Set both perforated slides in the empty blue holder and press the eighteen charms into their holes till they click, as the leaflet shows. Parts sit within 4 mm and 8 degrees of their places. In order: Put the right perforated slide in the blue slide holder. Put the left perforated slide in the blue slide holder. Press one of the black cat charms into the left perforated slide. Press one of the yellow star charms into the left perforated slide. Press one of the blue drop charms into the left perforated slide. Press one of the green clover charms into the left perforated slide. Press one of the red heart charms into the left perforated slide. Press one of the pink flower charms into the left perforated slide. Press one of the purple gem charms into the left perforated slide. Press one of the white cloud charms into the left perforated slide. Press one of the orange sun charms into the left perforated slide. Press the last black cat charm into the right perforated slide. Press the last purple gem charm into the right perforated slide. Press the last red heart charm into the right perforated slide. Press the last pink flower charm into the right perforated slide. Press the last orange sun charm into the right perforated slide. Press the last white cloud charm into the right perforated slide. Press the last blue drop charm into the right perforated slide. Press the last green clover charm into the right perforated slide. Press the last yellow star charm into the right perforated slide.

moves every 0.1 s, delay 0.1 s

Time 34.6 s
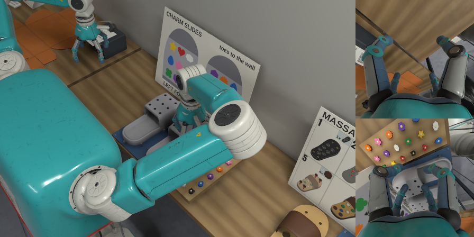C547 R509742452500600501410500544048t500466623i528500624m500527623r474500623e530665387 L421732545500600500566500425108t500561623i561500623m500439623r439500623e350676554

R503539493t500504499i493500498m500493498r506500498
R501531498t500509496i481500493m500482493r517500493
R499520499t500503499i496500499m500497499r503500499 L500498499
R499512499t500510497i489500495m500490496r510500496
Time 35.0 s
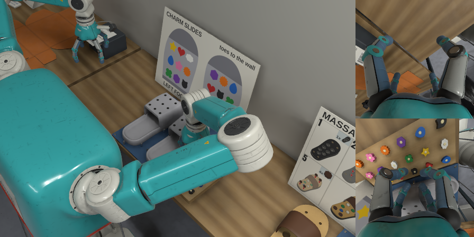C547 R510757449500600500410500543026t500476621i516500620m500516620r484500620e533672389 L421732545500600500566500425108t500561623i561500623m500439623r439500623e350676554

R499506500t500498502i508500503m500508503r492500503
R500502500t500501500i500500501m500499500r500500501
Rt500497502i509500503m500508503r491500503
hold
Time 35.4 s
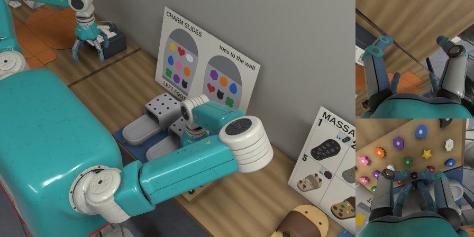C547 R510760449500600500410500543026t500478622i518500622m500517621r482500621e534673390 L422732545500600500566500425108t500561623i561500623m500439623r439500623e350676554

Rr495500502
Rt500499501m500503501
hold
hold
R499502500t500502499i498500499m500497499r504500498
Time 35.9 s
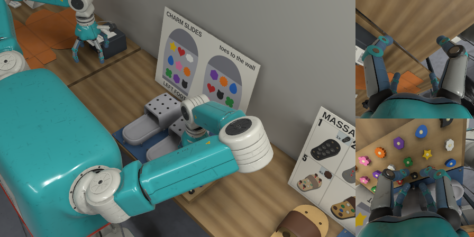C547 R510760449500600500410500543033t500477623i523500623m500523623r477500623e534673390 L422732545500600500566500425108t500561623i561500623m500439623r439500623e350676554

R499506501t500510496i488500495m500487495r514500494
R499508500t500503499i498500500m500497499r504500499
R499507499t500509497i488500496m500488495r512500495
R499504499t500497502i503500503m500504503r495500503
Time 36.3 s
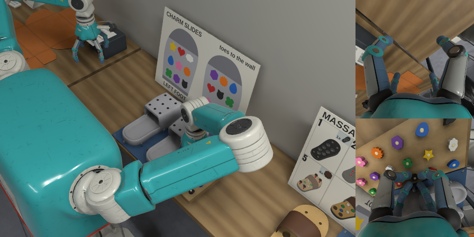C547 R510764450500600500410500543019t500483621i517500621m500515620r485500620e534675391 L422732545500600500566500425108t500561623i561500623m500439623r439500623e350676554

Rt500503500i495500499m500495499r504500499
Rt500495502i506500503m500507503r493500504
Rm500505502r493500503
Rr492500503
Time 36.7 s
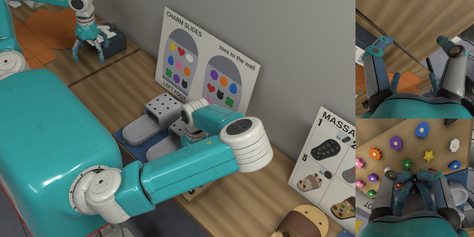C547 R510764450500600500410500543020t500482622i516500622m500516622r484500622e534675391 L422732545500600500566500425108t500561623i561500623m500439623r439500623e350676554

Rt500499501r497500501
Rt500503501i496500501m500497501r505500500
Rt500504500i495500500m500495500
Rt500505500i494500500m500494500r506500500
